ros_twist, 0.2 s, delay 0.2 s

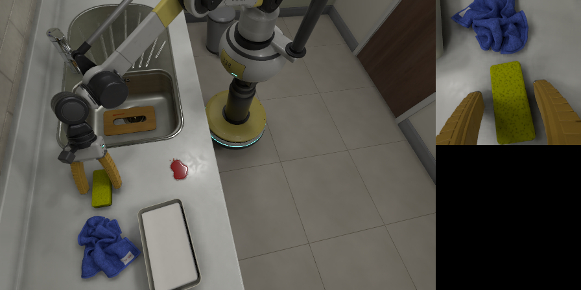R 885 144 889, 31 48 -82, 84 -54 0, 75. Camera 791 478 1585, -35 -26 -90, -72 69 8

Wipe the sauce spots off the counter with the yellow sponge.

twist: {linear: {x: 0.000, y: 0.000, z: 0.000}, angular: {x: 0.00, y: 0.00, z: 0.00}}
gripper: {position: 0.032}
